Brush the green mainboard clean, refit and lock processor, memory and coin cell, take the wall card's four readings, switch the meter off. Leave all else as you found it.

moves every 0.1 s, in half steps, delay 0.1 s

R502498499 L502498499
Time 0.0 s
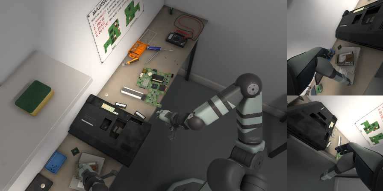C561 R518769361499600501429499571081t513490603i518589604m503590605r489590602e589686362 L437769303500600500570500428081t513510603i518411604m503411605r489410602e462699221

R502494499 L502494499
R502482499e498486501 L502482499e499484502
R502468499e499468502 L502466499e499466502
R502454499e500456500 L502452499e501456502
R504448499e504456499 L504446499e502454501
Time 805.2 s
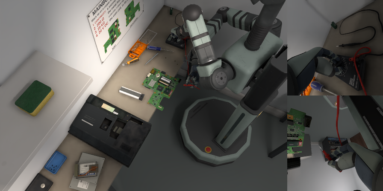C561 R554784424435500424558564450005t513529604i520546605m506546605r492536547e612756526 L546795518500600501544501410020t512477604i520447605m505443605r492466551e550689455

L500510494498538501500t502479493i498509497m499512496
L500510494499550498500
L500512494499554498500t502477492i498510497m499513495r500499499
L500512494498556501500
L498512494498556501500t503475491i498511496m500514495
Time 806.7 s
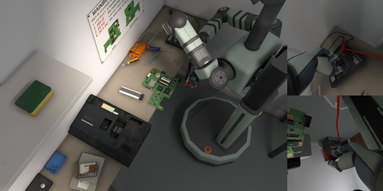C561 R554784424435500424558564450005t513529604i520546605m506546605r492536547e612756526 L546794517501600500454501411019t512477604i520447605m505443605r492465548e534694450

L497506495t501493498i499499499m500502498r500501505
L497504495t500506500i500491500m500495500r500500506
L497500497t500508500i500490500m500494500r500501505
Lt500510500i500490500m500494500r500501504
L501496498t500509500i500496500r500501502
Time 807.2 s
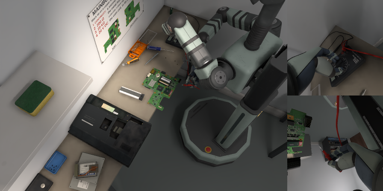C561 R554784425435500424559564450005t513529604i520546605m506546605r492536547e612756526 L545795517501600500454500411030t513481604i520439605m505438605r492466554e534694450

L501488498t500503500m500498500
L502482499t500500501i500501500m500501500
L502486499t500498500
Lt500498500i500501500
L501498498
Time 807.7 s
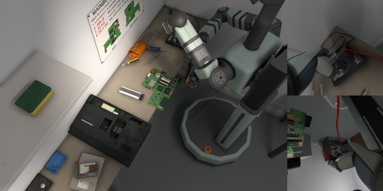C561 R554784424435500424558564450005t513529604i520546605m506546605r492536547e612756526 L545792517500600500454500411035t513484604i520437605m505437605r492466555e534692449

hold
R502498499
R502490499e504498499 L502490499e493496498
R502474499e504482499 L502474499e493480498
R501458498e502464499 L501456498e498464499
R501448498e499452502 L501446498e501454498
R501452498e501454502 L501450498e500458500
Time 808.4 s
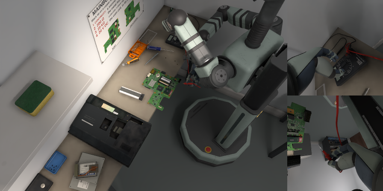C561 R554779425435500424558564450005t513529604i520546605m506546605r492536547e612752526 L545787517500600500454500411035t513484604i520437605m505437605r492466555e534688448

R502454499e501456502 L502454499e499460502
R500456500e502458501 L502458499e499462502
R500464500e502462499 L502466499e497468505
R501482498e504476499 L502482499e496482507
Re502492499 L502494499
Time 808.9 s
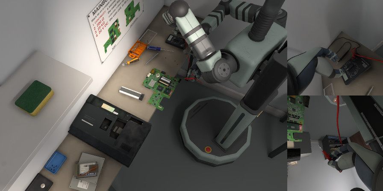C561 R554767425435500424558564450005t513529604i520546605m506546605r492536547e612740526 L545775517500600500454500411035t513484604i520437605m505437605r492466555e534676448

hold
hold
hold
L483488474504498499500t500502500i500498500m500498500
L461478448508494498500t500505500i500495500m500495500
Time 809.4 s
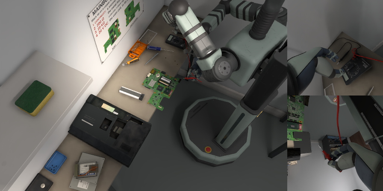C561 R554766424435500424558564450005t513529604i520546605m506546605r492536547e612739526 L545775517500600500454500411035t513484604i520437605m505437605r492466555e534675448

L444470428510490497500t500509500i500492500m500491500
L434466414510488497500t500511500i500490500m500489500
L430464409511488495500t500512500i500489500m500489500
L432466407511488495500t500512500i500488500m500489500
L435468405512488497500t500511500i500489500m500489500
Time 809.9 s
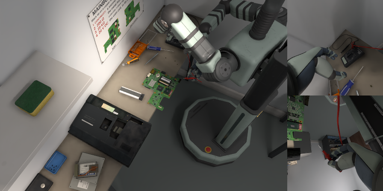C561 R554766424435500424558564450005t513529604i520546605m506546605r492536547e612739526 L530767499503600508462509408057t513495604i520426605m505425605r492466555e524668430

R501494504501498502500 L437470403512488497500t500511499i500490499m500489500
R493472520510488508500 L441472402512490497500i500493499m500492500
R484448541522476513500 L444474399511490495500t500504499
R476426556529464517500 L445476397514490496500
R471418564532460520500 L447478396514492496500
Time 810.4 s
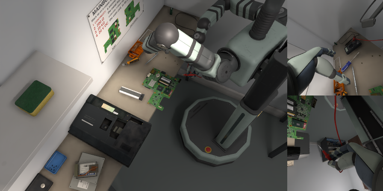C561 R552761429442504419559571461005t513529604i520546605m506546605r492536547e610730527 L513759474505598520472521406081t512510603i520411604m506411605r492466555e518665401

R472412565534458520500 L448476398512492497500
R474410567534458520500 L448478400512492497500e514502436
R479412570534464520500 L456482414510492497500e510496475
R482414573532468518500 L467486432508494498500e503496495
R490418577529472517500 L484490463
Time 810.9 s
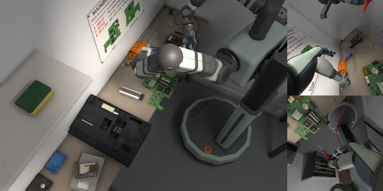C561 R546739446472524407551586506005t513529604i520546605m506546605r492536547e605693522 L499754448506594532480533408081t512510603i520411604m506411605r492466555e520666380

R494420578527478518500
R498422579527482516500 L502498499
R499424581527482516500
R499426581527482516500
R501426581527482516500
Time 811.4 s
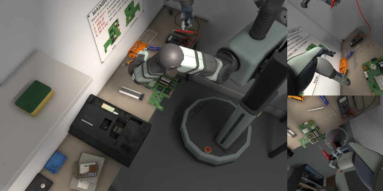C561 R544719467486545412534586538005t513529604i520546605m506546605r492536547e611665508 L496753444506594534482535408081t512510603i520411604m506411605r492466555e520665380

R502432584529482515500
R503438590533482514500
R507448595536482511500
R510458599537480509500
R510468601539480506500
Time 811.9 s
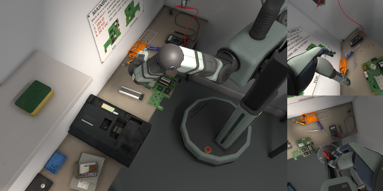C561 R544703491493567426516574565005t513529604i520546605m506546605r492536547e615652488 L496753444506594534482534408081t512510603i520411604m506411605r492466555e520665380

R511474603541480506500
R511478603543482505500
R515484602545482505500
R517492601547480504500
R518498599547480504500
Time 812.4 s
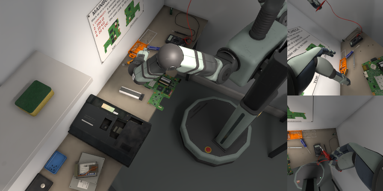C561 R547697519501589455499545589005t513529604i520546605m506546605r492536547e613652480 L496753444506594534482534408081t512510603i520411604m506411605r492466555e520665380

R518504590545482505500
R516506574538484504500
R511504543522490504500
hold
hold
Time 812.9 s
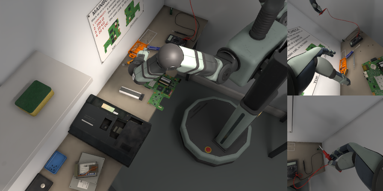C561 R550698540502599488484512598005t513529604i520546605m506546605r492536547e615650479 L496753444506594534482534408081t512510603i520411604m506411605r492466555e520665380

hold
hold
hold
hold
L504496501
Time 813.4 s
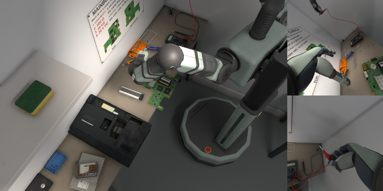C561 R550698540502599489483511598005t513529604i520546605m506546605r492536547e615650479 L496753444506594534482534408081t512510603i520411604m506411605r492466555e520665380

hold
hold
hold
hold
R497480505497496505500
R492458508495490512500
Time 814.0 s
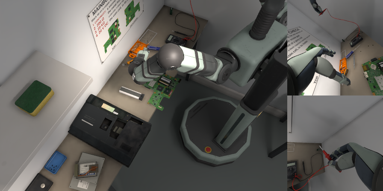C561 R550698540502599489484511598005t513529604i520546605m506546605r492536547e615650479 L496753444506594534482534408081t512510603i520411604m506411605r492466555e521665380

R490448511492488517500
R490446509492488517500
R488446509492488517500
R486446508492486517500
R486446510492486517500
